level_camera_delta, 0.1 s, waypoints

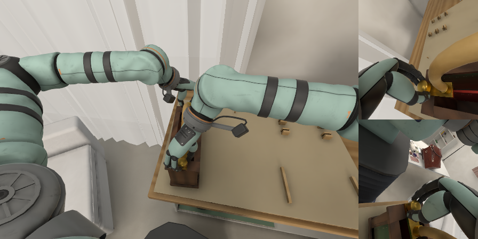R -15 378 182, 0 100 0, -83 0 -55, 20, tips 13 24 105, 20 56 105, 5 57 105. L 6 378 389, 1 100 0, -83 1 -55, 20, tips 13 -22 105, 20 -55 105, 6 -55 105. Base. Head 27 42. Camera 546, -5 76 65, 100 7 0

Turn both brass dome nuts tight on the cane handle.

R500500500500506500485t501505498i500498500m500498499 L500500500500506501485t500496499i499502499m500502499 B500501501 E499500
